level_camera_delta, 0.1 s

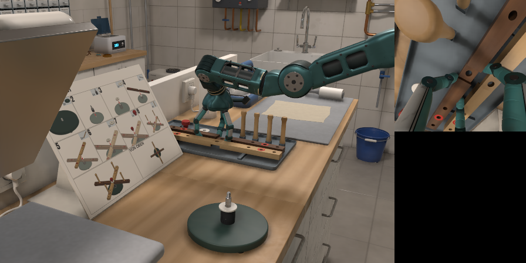R 69 455 1251, 0 100 1, -48 0 -88, 66, tips 0 -14 153, 48 27 152, -48 28 152. Base. Camera 481, 0 33 94, 100 -1 0

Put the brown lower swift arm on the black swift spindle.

R500491500500498500485t500514493i494497500m505497500 B500500500
